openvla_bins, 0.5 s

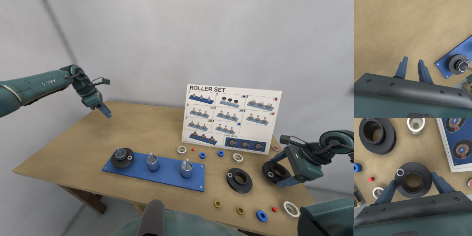R 394 210 462, -26 70 67, 34 -58 74, 91. L -345 -23 592, 24 68 69, 47 54 -70, 28. Base. Camera 492, 0 -79 -61

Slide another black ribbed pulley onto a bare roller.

74 90 103 128 77 89 188 128 128 128 128 128 128 64 128 128 128
